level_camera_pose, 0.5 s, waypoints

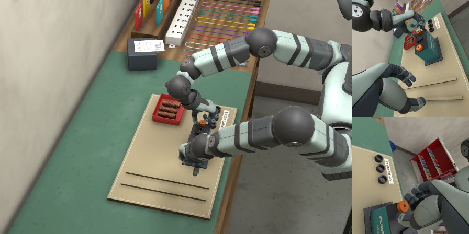R 114 1271 1411, -1 100 -1, 93 1 36, 28, tips 13 19 104, 20 60 105, 6 60 105, -8 34 55. L 72 1238 1178, -1 100 0, 36 1 -93, 34, tips 13 -16 104, 20 -63 105, 5 -63 105, -8 -34 55. Base. Camera 2236, 1 66 75, 100 -2 0
R529818603499600499593501536028t500500500i500500500m500500500r500500500 L518810545499600500536501407034t500500500i500500500m500500500r500500500 B500500500

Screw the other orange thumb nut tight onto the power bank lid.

R528818603499600500590501543026t500502500i500498500m500498500 L518810545500600500536500407034r500500499
